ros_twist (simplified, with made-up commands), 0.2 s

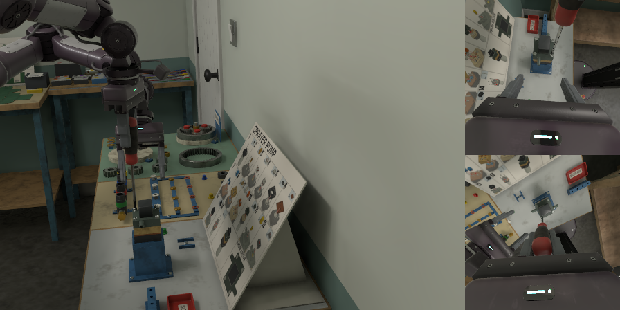R 438 76 304, 0 -1 -100, -30 -95 1, 29. L 454 159 188, 3 -57 -82, -100 -6 1, 78. Base. Camera 539 -1042 646, 10 94 -33, 99 -11 -3

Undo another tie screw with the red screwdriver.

right_twist: {linear: {x: -0.001, y: 0.002, z: 0.000}, angular: {x: 0.01, y: 0.00, z: -2.19}}
right_gripper: {position: 0.000}
left_twist: {linear: {x: 0.000, y: 0.000, z: 0.000}, angular: {x: 0.00, y: 0.00, z: 0.00}}
left_gripper: {position: 0.078}
cmd_vel: {linear: {x: 0.000, y: 0.000}, angular: {z: 0.00}}
